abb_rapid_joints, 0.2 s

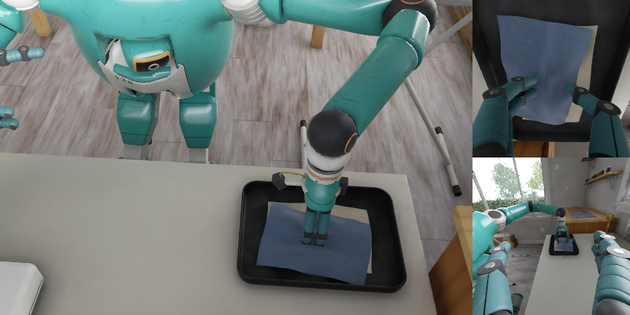R joints 64 46 8 113 122 -74 59, 447 -88 315, -7 99 -7, 100 7 -2, 126, tips 0 -75 146, 12 74 147, -12 74 147. L joints 84 95 -58 108 -87 80 -149, 487 388 39, 4 1 -100, -100 9 -4, 45, tips 0 32 146, 12 -30 147, -12 -30 147. Torso joints 348. Camera 960 273 763, -65 -4 -76, -7 100 0
T_ROB_R: MoveAbsJ [64.4,46.1,7.5,113.4,121.6,-73.5,59.3], vmax, fine, tool0;
T_ROB_R: g_MoveTo 126.1;
T_ROB_R: Set_thumb [0.0,-74.9,145.6];
T_ROB_R: Set_index [11.5,73.6,146.7];
T_ROB_R: Set_middle [-11.5,73.6,146.7];
T_ROB_L: MoveAbsJ [83.6,95.0,-57.8,108.0,-87.0,80.0,-149.0], vmax, fine, tool0;
T_ROB_L: g_MoveTo 45.0;
T_ROB_L: Set_thumb [0.0,32.1,145.5];
T_ROB_L: Set_index [11.5,-30.1,146.7];
T_ROB_L: Set_middle [-11.5,-29.9,146.8];
Set_torso [348.3];

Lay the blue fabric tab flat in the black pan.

T_ROB_L: MoveAbsJ [84.2,100.1,-55.6,115.9,-90.6,77.8,-143.9], vmax, fine, tool0;
T_ROB_L: g_MoveTo 51.4;
T_ROB_L: Set_thumb [0.0,35.5,145.5];
T_ROB_L: Set_index [11.5,-34.2,146.6];
T_ROB_L: Set_middle [-11.5,-33.4,146.7];
